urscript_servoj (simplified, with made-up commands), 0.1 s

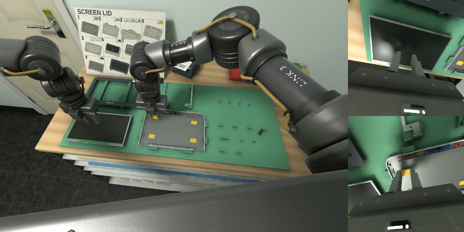R joints 88 -7 -111 78 -69 3 9, 496 27 40, 0 0 -100, -23 -97 0, 23. L joints 98 36 -117 111 -66 -2 -30, 478 263 84, 0 0 -100, -23 -97 0, 28. Torso joints 805. Base. Head -7 58. Camera 119 -8 627, 53 -7 -85, -13 -99 0
right: servoj([1.5420, -0.1198, -1.9459, 1.3613, -1.2016, 0.0496, 0.1560])
right: rq_move(202)
left: servoj([1.7179, 0.6270, -2.0505, 1.9400, -1.1579, -0.0272, -0.5276])
left: rq_move(190)
set_torso([0.805])
set_base([0.000, 0.000, 0.0000])
set_head([-0.1256, 1.0073])

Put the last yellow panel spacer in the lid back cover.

right: servoj([1.5290, -0.1236, -1.9543, 1.3458, -1.1933, 0.0442, 0.1452])
right: rq_move(213)
set_base([0.000, 0.000, 0.0004])
set_head([-0.1229, 1.0073])
